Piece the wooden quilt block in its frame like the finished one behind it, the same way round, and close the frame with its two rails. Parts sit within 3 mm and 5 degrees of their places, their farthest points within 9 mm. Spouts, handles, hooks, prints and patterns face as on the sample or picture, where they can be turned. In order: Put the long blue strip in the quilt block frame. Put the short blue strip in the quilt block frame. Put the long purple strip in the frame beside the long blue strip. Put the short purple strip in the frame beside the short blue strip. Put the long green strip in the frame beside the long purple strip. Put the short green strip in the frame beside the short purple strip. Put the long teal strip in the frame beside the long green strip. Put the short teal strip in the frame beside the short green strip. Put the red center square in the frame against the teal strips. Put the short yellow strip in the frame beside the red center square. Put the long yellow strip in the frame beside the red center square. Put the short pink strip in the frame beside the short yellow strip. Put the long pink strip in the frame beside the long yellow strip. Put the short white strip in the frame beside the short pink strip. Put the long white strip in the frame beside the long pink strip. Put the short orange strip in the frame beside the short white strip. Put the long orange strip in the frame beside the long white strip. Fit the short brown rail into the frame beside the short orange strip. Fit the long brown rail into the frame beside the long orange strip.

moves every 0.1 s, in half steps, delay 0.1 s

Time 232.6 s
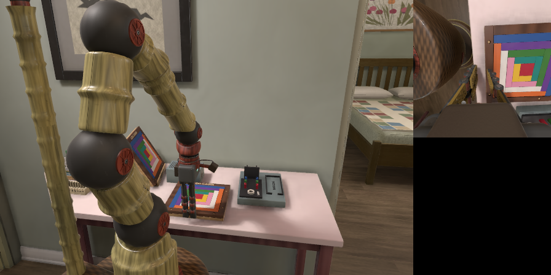C519 R484639460500600500519500598025e457499388

R500508494
hold
hold
R501494496
R502480495498500501540
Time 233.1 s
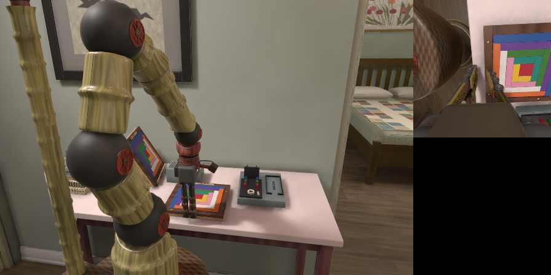C519 R484639460500600501519499598025e457499388

R508462497498500501540
R516452497500500500540
R537446496500500500540
R556442496500500500540
R568442494500500500540
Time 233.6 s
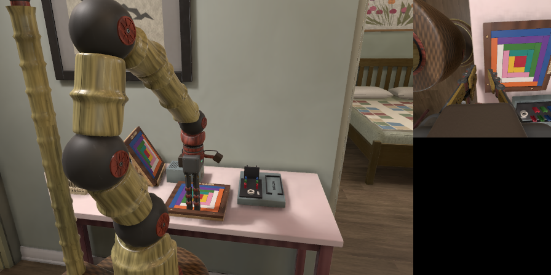C519 R489629459500600501519499598033e454498383

R570446493
R571448493
R572448494
R566452494
R558458495
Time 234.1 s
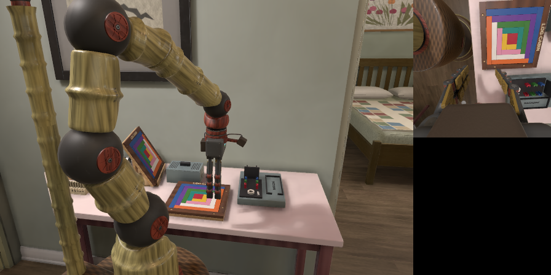C519 R507615458499600501519499598069e452496384

R543470496
R527480497
R512488498
R503494497
hold
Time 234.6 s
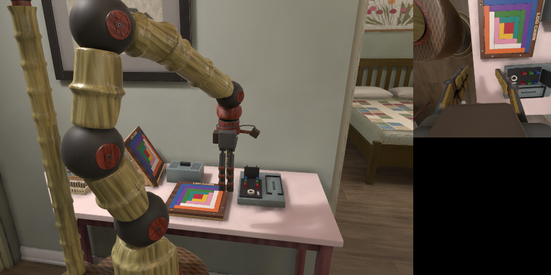C519 R515610458500600501519500598069e453495387

hold
hold
hold
hold
hold
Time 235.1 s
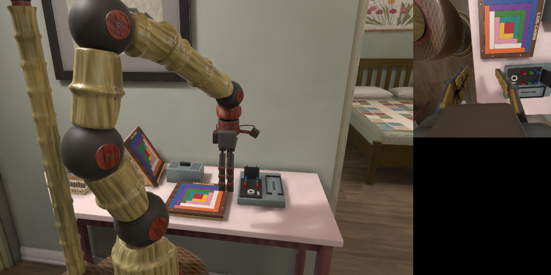C519 R515610457500600500519500598069e453495387

hold
hold
hold
hold
hold
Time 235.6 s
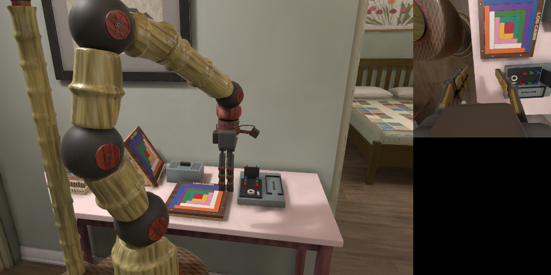C519 R515610457500600500519500598069e453495387

done
